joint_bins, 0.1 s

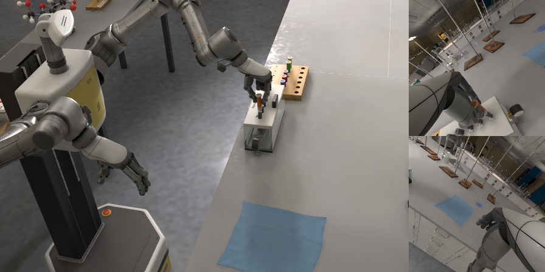R joints 99 107 -72 90 -76 79 -172, 520 -501 303, 0 0 -100, 100 0 0, 104, tips 9 -10 133, 25 112 135, 7 113 135, -11 113 131. L joints 123 44 -111 92 88 -56 79, 751 65 198, 1 0 -100, -100 -6 -1, 2, tips 16 -37 133, 17 -61 135, 7 -49 68, -11 -47 60. Torso joints 643. Base. Camera 1076 -1348 1184, -28 74 -61, 95 28 -9

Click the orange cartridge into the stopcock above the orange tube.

127 129 128 128 129 127 127 255 128 128 128 128 128 128 128 128 128 128 128 128 129 126 127 127 128 126 132 0 128 128 128 128 128 128 128 128 128 128 128 128 128 128 128 128
